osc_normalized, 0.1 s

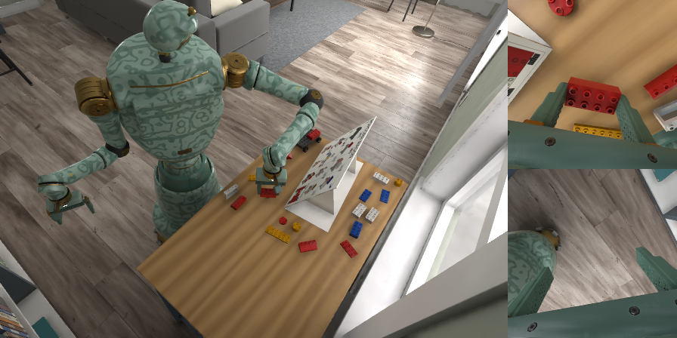R 194 -472 681, 1 0 -100, 5 -100 0, 110. L 441 251 798, 0 0 -100, -43 -90 0, 62. Base. Camera 996 -115 1741, -56 29 -78, 40 91 6

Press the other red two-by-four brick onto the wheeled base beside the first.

[0.000, 0.000, 0.000, 0.000, 0.000, 0.000, -1.00, -0.097, 0.131, 0.019, 0.004, -0.001, 0.076, 0.05, 0.000, 0.000, 0.000]
